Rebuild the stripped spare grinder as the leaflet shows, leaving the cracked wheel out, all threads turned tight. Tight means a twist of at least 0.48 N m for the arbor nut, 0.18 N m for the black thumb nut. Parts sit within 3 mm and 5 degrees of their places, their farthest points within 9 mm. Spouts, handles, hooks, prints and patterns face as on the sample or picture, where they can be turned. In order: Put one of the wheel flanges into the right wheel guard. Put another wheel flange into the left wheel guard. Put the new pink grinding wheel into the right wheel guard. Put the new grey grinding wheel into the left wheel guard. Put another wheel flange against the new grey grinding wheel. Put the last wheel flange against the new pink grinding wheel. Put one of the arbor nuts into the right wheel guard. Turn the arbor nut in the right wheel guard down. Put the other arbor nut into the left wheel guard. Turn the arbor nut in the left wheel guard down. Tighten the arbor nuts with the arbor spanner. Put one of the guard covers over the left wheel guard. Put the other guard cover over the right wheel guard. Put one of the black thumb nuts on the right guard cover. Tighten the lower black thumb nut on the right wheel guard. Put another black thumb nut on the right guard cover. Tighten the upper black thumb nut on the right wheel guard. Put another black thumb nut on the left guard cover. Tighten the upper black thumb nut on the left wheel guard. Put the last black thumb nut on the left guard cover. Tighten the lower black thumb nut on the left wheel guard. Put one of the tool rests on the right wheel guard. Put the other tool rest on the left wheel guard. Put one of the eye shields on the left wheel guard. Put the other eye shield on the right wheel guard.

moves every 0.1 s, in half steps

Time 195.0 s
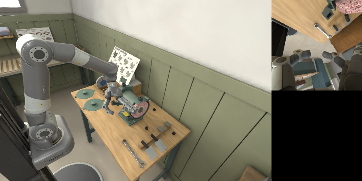C536 R478663406517585451593470481034t500470658i530623658m500528660r470624657e405553382

R544538462519530487500
R544540462519530487500
R542544461519530487500
R543546464519528487500
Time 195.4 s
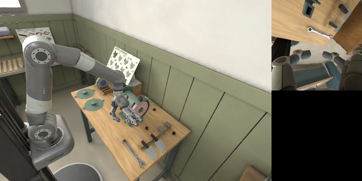C536 R488672397515590459582466455034t500470658i530623658m500528660r470624657e409554381

R543548464519528487500
R544552462521530488500
R546554462521530488500e540512489
R549556461521528488500
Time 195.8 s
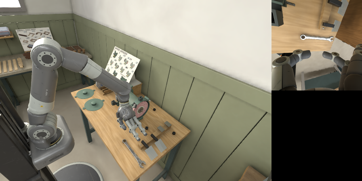C536 R498684389514594469566468432034t500470658i530623658m500528660r470624657e418556380

R550560460521528488500
R549562459521528488500
R551566455521528488500
R552570454522528489500
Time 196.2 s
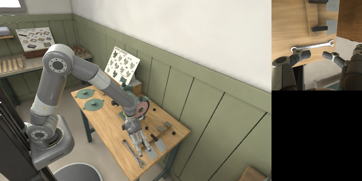C536 R509698380517597481546475415034t500470658i530623658m500528660r470624657e430561378

R548570453521526491500
R527560465516520492500
R504546481510512492500
R495524494506504495500
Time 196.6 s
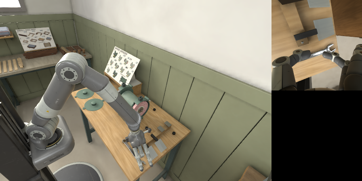C536 R515711373519598490531484406034t500470658i530623658m500528660r470624657e440567374

hold
R499500502500500500500
hold
hold
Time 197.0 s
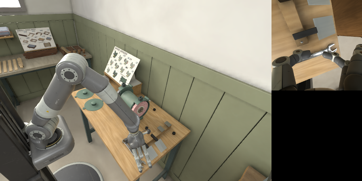C536 R515712373520598491530485406034t500470658i530623658m500528660r470624657e441567373

hold
R500516500
R498532499
R498534496
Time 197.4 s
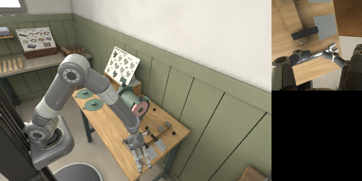C536 R515716373520598491530485406034t500470658i530623658m500528660r470624657e443569374

R495524494
R484512488
R479504485
R478500482
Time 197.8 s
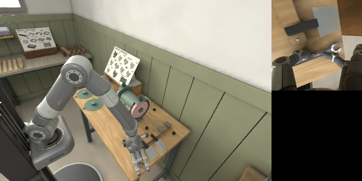C536 R512719371520597491530485406034t500470658i530623658m500528660r470624657e444569374

R477500481
R477500484
R479496485
R487484491
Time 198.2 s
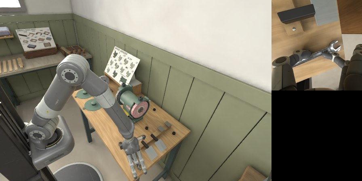C536 R508719367520597491530485406034t500470658i530623658m500528660r470624657e441567372

R497474498
R500480500e485490490
Re496496492
hold
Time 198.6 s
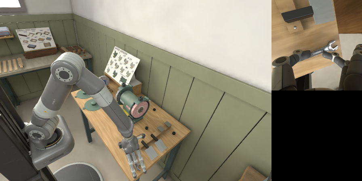C536 R506715366520597491530485406034t500470658i530623658m500528660r470624657e438565371

hold
R502498501502508501500
R502494501502516504500
R502492501503524507500
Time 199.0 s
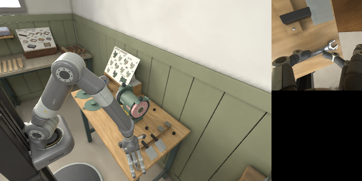C536 R507715367518598490525486404034t500470658i530623658m500528660r470624657e438565371

R499492502504530508500
R498492503504534508500
R496494502504534508500
R496496502504532508500
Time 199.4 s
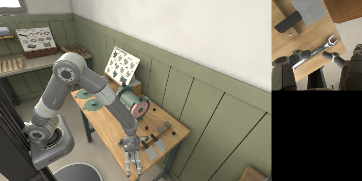C536 R506713367510599490501490401034t500470658i530623658m500528660r470624657e439566372

R494498501504532508500
R493498503504534508500
R493498503503534507500
R493496503504532505500e504502498
